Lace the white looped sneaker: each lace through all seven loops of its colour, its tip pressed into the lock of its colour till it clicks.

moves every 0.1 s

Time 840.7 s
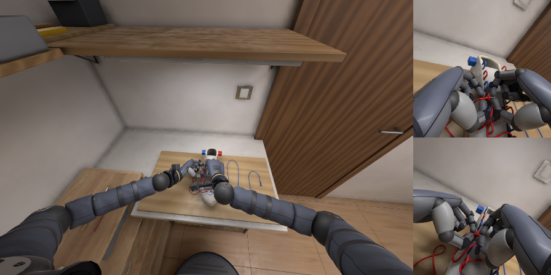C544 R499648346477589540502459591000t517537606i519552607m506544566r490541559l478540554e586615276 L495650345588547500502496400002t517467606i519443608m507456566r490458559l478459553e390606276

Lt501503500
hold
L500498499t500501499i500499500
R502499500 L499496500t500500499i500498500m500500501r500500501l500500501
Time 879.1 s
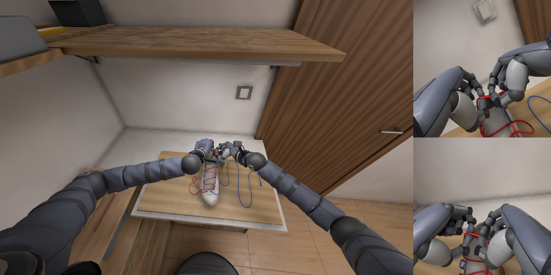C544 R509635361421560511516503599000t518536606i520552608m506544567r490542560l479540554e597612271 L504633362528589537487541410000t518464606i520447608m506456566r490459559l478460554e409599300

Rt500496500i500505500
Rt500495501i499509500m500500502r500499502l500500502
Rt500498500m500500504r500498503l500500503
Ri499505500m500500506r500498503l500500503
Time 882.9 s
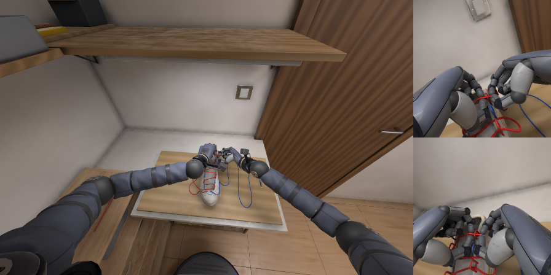C544 R513643362414550513517504598000t518537607i519554609m506543574r490540566l479539559e599612268 L509642363533587536487542410000t518465607i519448607m506456566r490459559l478459554e413604298

Rt500499499i500498498m500500499r500500499
Rt500501498m500500497r500500497l500500498
Ri500497499
Rt500502499m500500497r500500497l500500497
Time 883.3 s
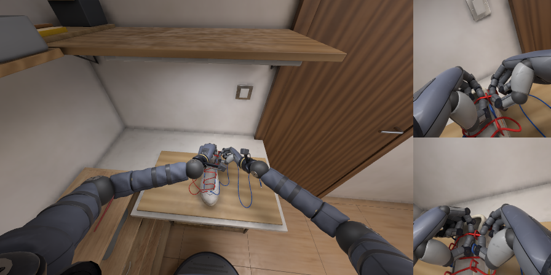C544 R513643362414550513517504598000t518536605i519553607m506544572r491540564l479539558e599612268 L509642363533587536487542410000t518465607i519448607m506456566r490459559l478459554e413604298

Rm500500497r500500497
Rm500500497l500500498
Rt500502500i500497499m500500497r499501498l500501498
Rt500505498i501495497m500500497r499501498 Lt500498499i500501499
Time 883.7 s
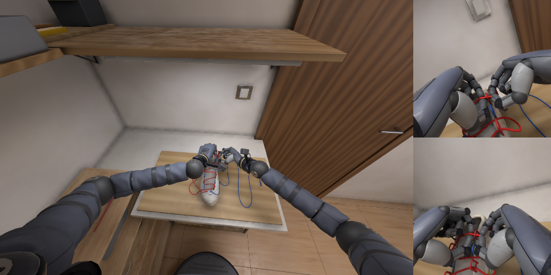C544 R513643362414550513517504598000t518536606i519552608m506544568r490540561l479539555e599612268 L509642363533587536487542410000t518465607i519448607m506456566r490459559l478459554e413604298

Rm500500497r500501498l500501498 Lt501500500i500501500
Rt501506498i501495497m500500497r500501497l500501498 Lt500502500i500498500
Rt501504498i501497498l500501498 Lt500503500i499497500
Rt500503499i500497499m500501499 Lt500504500i499496499
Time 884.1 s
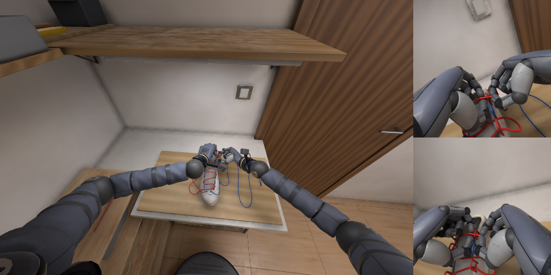C544 R513643362414550513517504598000t518537606i519551608m506544565r490542558l478541553e599612268 L509642363533587536487542410001t518467607i519446607m506456566r490459559l478459554e413604298

Rm500501501r500500501l501500500 Lt500504500i499493500m500500502r500500502l500500501
Rl501499501 Lt500501500r500501504l500500502
Rm500500502 Lt500498500m500500502r500501505
L500499500m500500502r500501504l500500502
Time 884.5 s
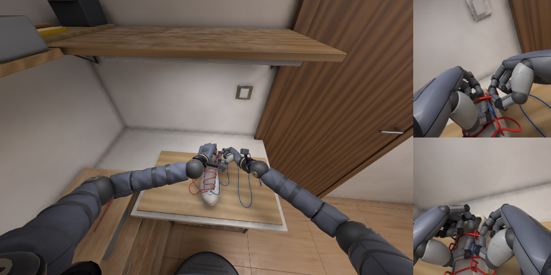C544 R513643362414550513517504598000t517536606i519551608m506544566r490542559l479540553e599612268 L509642363533587536487542410006t518469607i518439608m506456568r490460563l478459555e413604298

L500498500m500500502
R502500499 L500495499m500500502r500500502l500500502
R504502499 L499492498m500500502
R507503499 L499489498500500499500m500500502l501502503
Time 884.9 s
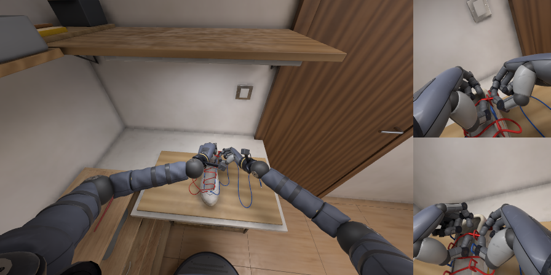C544 R513644361414550513517504598000t517536606i519551608m507544566r490542559l479540553e600612268 L509640363533587536487542410005t518467607i518439608m506456570r490460566l478459557e412603298

R511504499 L499487498499500498500m500500502
R514504499 L502486498497501496500m500500502
R516502498 L508484498495502492500m500500502e497492504
R516498497499499502500t501504498i501497498 L512484497492503489500m500500502
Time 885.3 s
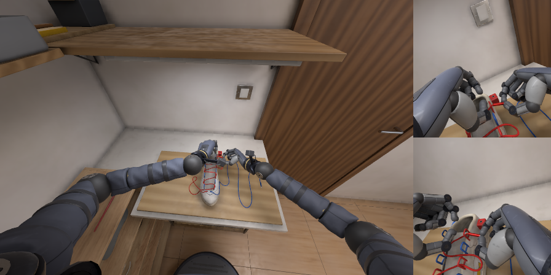C544 R519645361414550513517504598000t517536606i519551608m507544566r490542559l479540553e604609267 L510634362540586532489539409004t518467607i518439608m506457573r490460566l479461560e411601299

R515493496497497504500 L515486497491504487500
R514490496496496505500 L516491497492504487500
R514490497496498505500m500500499 L515496497493503489500
R514492497496499505500r500501499l500501500e512484501 L514500497493503491500
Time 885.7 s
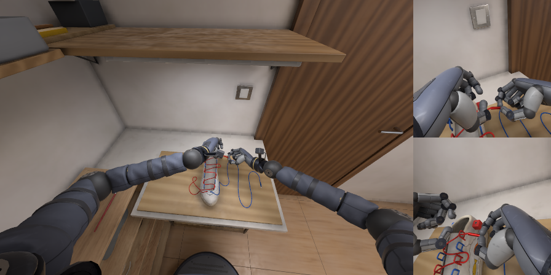C544 R525642359411545508513510599000t518536606i520552608m506544566r490542559l479540553e612596272 L517630360556581520490530405004t518467607i518439608m507457574r490460566l479461560e412601300

R513490496495497505500t500503498e506504488 L516500496493503490500
R513488494495496506500r499500500 L518500496492504488500
R512488495496496506500m500500501 L517501496493503490500
R510491497497497505500l500499501 L513500498495502492500
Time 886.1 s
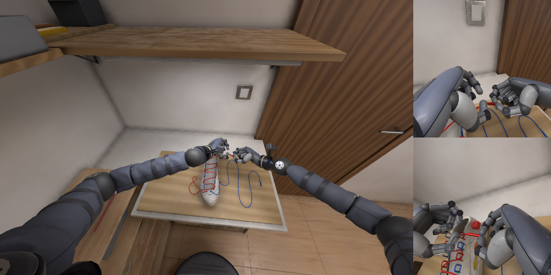C544 R531637357407538501508517598000t518536606i520551608m507544566r490542558l478541553e614598267 L525629358568573508489521403004t518467607i518439608m507457574r490460566l479461560e415602300

R505495498t501504499r500500501 L507500499497501495500
R501498499 L502500500
hold
R500499500
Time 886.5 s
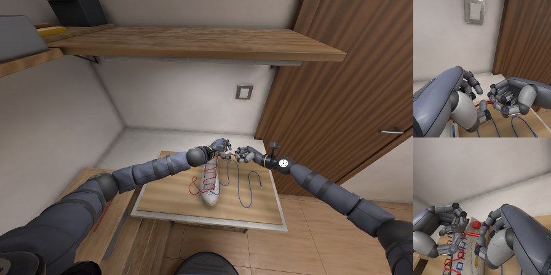C544 R532636357407536499506519598000t518537607i520552608m507544567r490542559l478540554e615598265 L527629358571570506489519402004t518467607i518439608m507457574r490460566l479461560e416603300

hold
hold
hold
hold
hold
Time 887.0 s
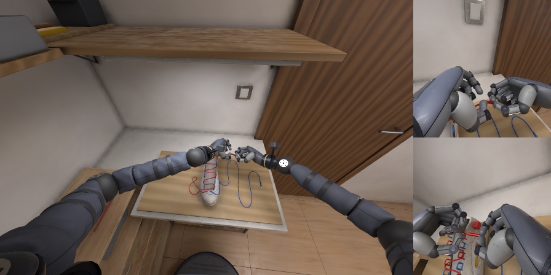C544 R532635357407536499506519598000t518537607i520552608m507544567r490542559l478540554e615598265 L527629358571570506489519402004t518467607i518439608m507457574r490460566l479461560e416603300

hold
hold
L501501499
L502503499500500499500
L503505499500500498500
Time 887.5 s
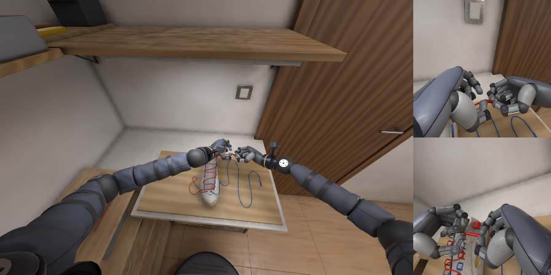C544 R532636357407536499506519598000t518537607i520552608m507544567r490542559l478540554e615598265 L528630358572569506489519402004t518467607i518439608m507457574r490460566l479461560e416604300

L505506499500500497500
L505506499501499497500
L505506500501499498500e505506496
L504505499500499498500e504504497
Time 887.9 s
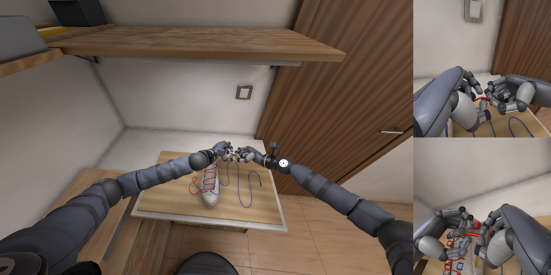C544 R532636357407536499506518598000t518537607i520552608m507544567r490542559l478540554e615598265 L530633358574567507491520403004t518467607i518439608m507457574r490460566l479461560e418607298

L503503499
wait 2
L500500500
hold
Lt500496499i501504500
Li501505500
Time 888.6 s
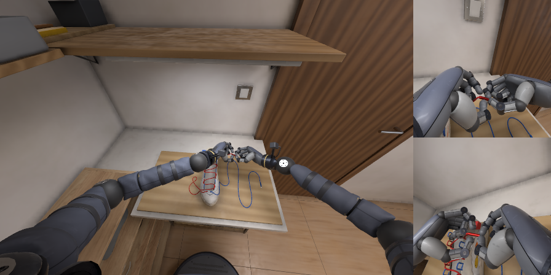C544 R532636357407536499506519598000t518537607i520552608m507544567r490542559l478540554e615598265 L531634357575566507491520402004t518467607i518439608m507457574r490460566l479461560e419608297

Lt500496500
Li500505500
Lt500503500i500505500
Li500505500
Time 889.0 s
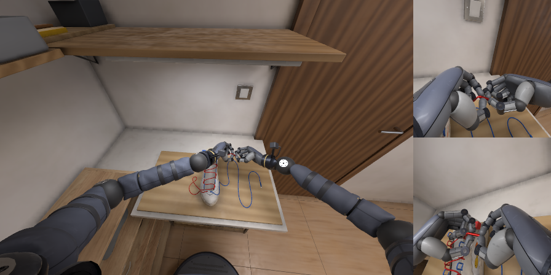C544 R532636357407536499506519598000t518537607i520552608m507544567r490542559l478540554e615598265 L531634357575566507491520402000t518464607i519445608m507457574r490460566l479461560e419608297

Lt500500499i500501499
Lt500496498i500502498m500500498r500500497l500499498
Lm500500497l500500497
Rt501504498i500498499
